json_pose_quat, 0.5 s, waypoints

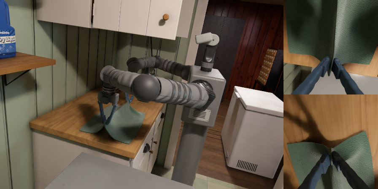R 468 -89 87, 1 1 -100, -100 4 -1, 4. L 481 286 87, 0 -1 -100, -100 4 0, 4. Camera 140 1185 579, 18 -93 -32, -96 -23 14
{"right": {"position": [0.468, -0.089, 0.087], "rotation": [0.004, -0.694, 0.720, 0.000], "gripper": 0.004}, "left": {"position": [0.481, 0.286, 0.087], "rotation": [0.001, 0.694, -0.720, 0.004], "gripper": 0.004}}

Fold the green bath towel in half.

{"right": {"position": [0.473, -0.067, 0.157], "rotation": [0.000, -0.695, 0.719, -0.001], "gripper": 0.000}, "left": {"position": [0.486, 0.308, 0.157], "rotation": [-0.001, 0.690, -0.724, -0.002], "gripper": 0.000}}
